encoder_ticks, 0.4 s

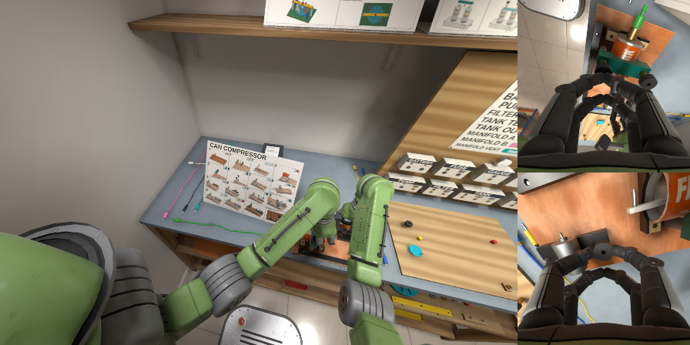R joints 7 -2 44 73 115 154 32, 502 -246 68, 0 0 -100, 24 97 0, 19, tips 17 -18 146, 18 18 146, -18 5 142, -18 -5 142. L joints -42 -12 71 60 58 -134 -72, 406 -141 142, 7 -25 -97, 97 23 1, 0, tips 18 4 145, 18 -5 146, -18 -5 146, -18 5 146. Torso joints 765. Base. Camera 107 17 750, 65 15 -74, 23 -97 0
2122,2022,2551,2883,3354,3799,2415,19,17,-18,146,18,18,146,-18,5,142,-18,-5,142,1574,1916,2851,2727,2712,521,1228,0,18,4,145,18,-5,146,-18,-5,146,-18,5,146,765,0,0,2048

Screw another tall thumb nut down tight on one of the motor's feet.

2118,2015,2576,2859,3356,3796,2332,24,18,-20,146,18,21,146,-18,7,142,-18,-7,142,1577,1913,2833,2734,2705,540,1213,0,18,-13,137,18,22,131,-18,19,132,-18,-19,132,764,0,0,2048
